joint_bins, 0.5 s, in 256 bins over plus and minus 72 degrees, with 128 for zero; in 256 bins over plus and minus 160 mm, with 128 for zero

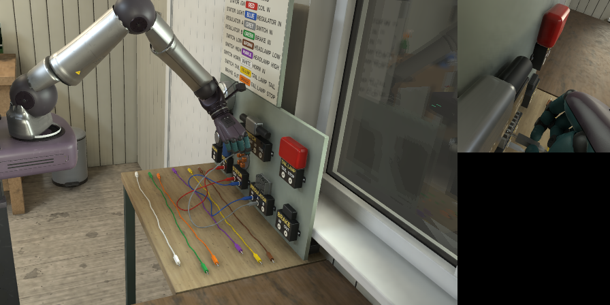R joints 32 50 37 93 92 -61 -29, 623 -175 207, 37 -4 -93, -7 -100 1, 0, tips 18 35 107, 19 55 109, 7 44 63, -10 43 57, -22 42 51. Torso joints 754. Base. Camera -85 -1220 742, 49 78 -39, 86 -50 7

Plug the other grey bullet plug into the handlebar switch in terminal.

128 129 128 126 128 128 127 2 128 129 127 129 126 127 128 129 127 128 129 127 128 128 128 128 128 128 128
